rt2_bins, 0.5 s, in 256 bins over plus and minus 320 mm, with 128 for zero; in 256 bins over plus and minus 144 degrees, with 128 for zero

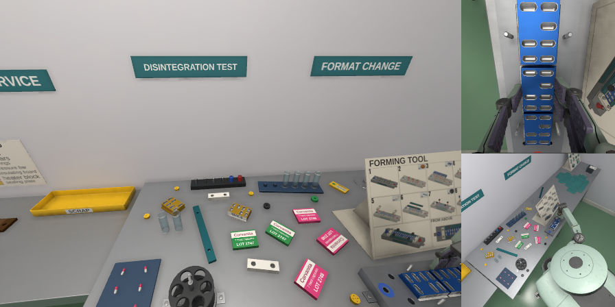R 576 -497 52, 1 -1 -100, 97 26 1, 49. Base. Camera 244 16 542, 86 14 -49, 16 -99 0

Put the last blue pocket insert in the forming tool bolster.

0 128 128 130 128 128 128 171 128 128 128
